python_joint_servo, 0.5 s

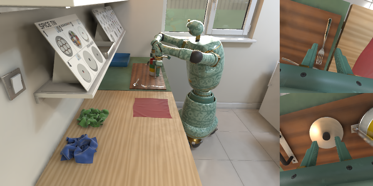R joints 124 50 -101 118 -114 104 -134, 488 -208 78, 0 0 -100, 20 98 0, 40. L joints 129 39 -101 95 141 -110 79, 571 196 134, 0 -1 -100, 18 98 -1, 40. Torso joints 153. Base. Camera 984 1498 676, -18 -86 -47, -98 19 2
right.servo_j([2.158, 0.870, -1.763, 2.065, -1.983, 1.815, -2.333])
right.gripper.move(0.040)
left.servo_j([2.243, 0.680, -1.767, 1.652, 2.467, -1.912, 1.386])
left.gripper.move(0.040)
torso.move(0.153)
base.move(0.000, 0.000, 0.000)

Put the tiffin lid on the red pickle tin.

right.servo_j([2.084, 0.869, -1.789, 2.074, -2.036, 1.745, -2.285])
right.gripper.move(0.037)
